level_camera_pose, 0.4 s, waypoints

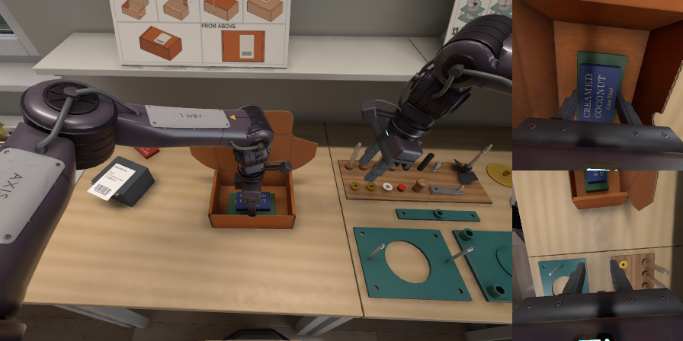R 257 435 356, -21 98 2, 3 -1 100, 40. L -12 611 379, 0 100 0, -1 0 -100, 57. Base. Head 0 51. Camera 648, 0 78 63, 100 0 0
R564609339479598502503499600040 L497653345500600500499500400057 B500500500 E500500

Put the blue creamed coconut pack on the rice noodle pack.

R564609339480598502503499600040 L497653345500600500499500400071 E501501
